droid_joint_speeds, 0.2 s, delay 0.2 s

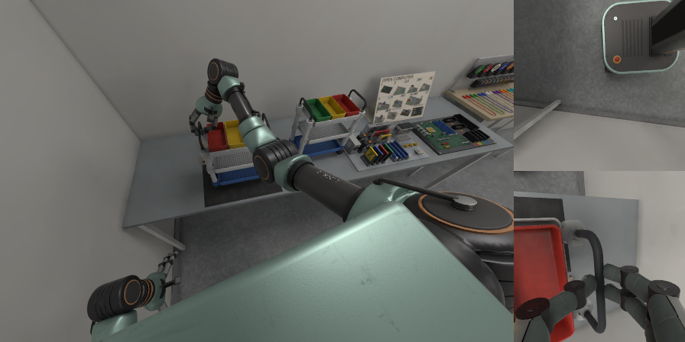R joints 57 -10 55 25 -102 -65, 672 -23 371, 8 52 -85, 15 84 52, 3, tips 0 -10 145, 12 10 146, -12 10 146. L joints -36 8 135 16 -96 0, 234 217 136, 3 -16 -99, -99 11 -5, 126, tips 0 102 126, 12 -102 129, -12 -101 130. Torso joints 829. Base. Head -23 55. Camera 120 -27 828, 53 -22 -82, -39 -92 0

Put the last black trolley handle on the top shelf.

[0.00, 0.00, -0.01, 0.00, 0.01, 0.00, 0.97, 0.000, -0.117, 0.061, 0.000, 0.109, 0.050, 0.000, 0.109, 0.050, 0.01, 0.00, 0.00, 0.00, -0.01, 0.00, 0.00, 0.000, 0.000, 0.000, 0.000, 0.000, 0.000, 0.000, 0.000, 0.000, 0.000, 0.000, 0.000, 0.00, 0.00, 0.00]
